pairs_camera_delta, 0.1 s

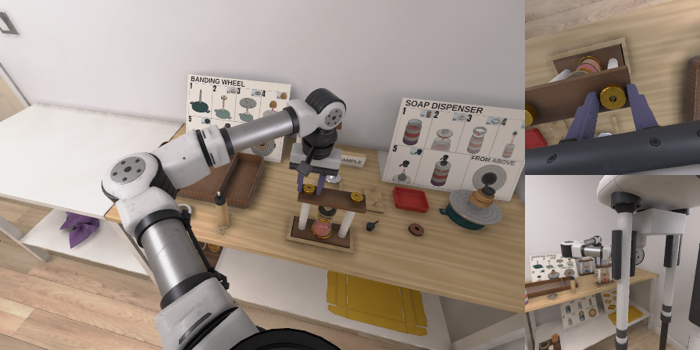R 122 33 635, 0 73 68, -97 -16 18, 37. Base. Head 13 44. Camera 657, 0 -72 -69

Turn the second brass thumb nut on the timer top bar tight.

position x=+1 y=+0 z=+0 rotation rx=+0.1 ry=-21.1 rz=-20.1 | base forward=+0 left=+0 turn_left=+0.0 | head pan=-0.1 tilt=+0.0
